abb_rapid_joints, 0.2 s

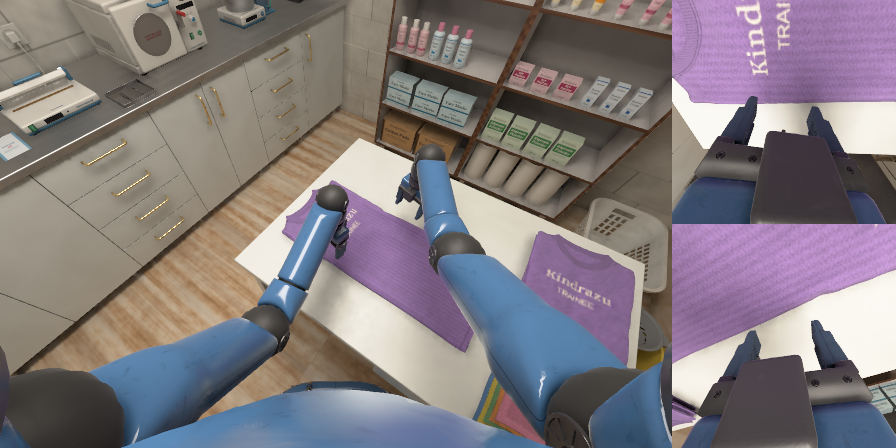R joints 4 45 45 2 -88 -136, 688 -245 881, 4 3 -100, 74 67 5, 74. L joints -25 24 81 -3 -105 -24, 542 16 882, 4 4 -100, -74 -67 -5, 73. Torso joints 706. Base. Head 0 55. Camera 102 0 1621, 57 0 -82, 0 -100 0
T_ROB_R: MoveAbsJ [3.5,45.0,45.4,2.0,-88.3,-135.6], vmax, fine, tool0;
T_ROB_R: g_MoveTo 74.4;
T_ROB_L: MoveAbsJ [-24.7,24.3,81.5,-3.0,-104.7,-24.1], vmax, fine, tool0;
T_ROB_L: g_MoveTo 72.7;
Set_torso [705.8];
Set_base [0.0,0.0,0.0];
Set_head [-0.1,55.0];

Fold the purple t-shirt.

T_ROB_R: MoveAbsJ [2.5,45.0,44.6,1.3,-88.4,-139.8], vmax, fine, tool0;
T_ROB_R: g_MoveTo 75.9;
T_ROB_L: MoveAbsJ [-29.1,24.0,81.0,-1.7,-104.8,-14.1], vmax, fine, tool0;
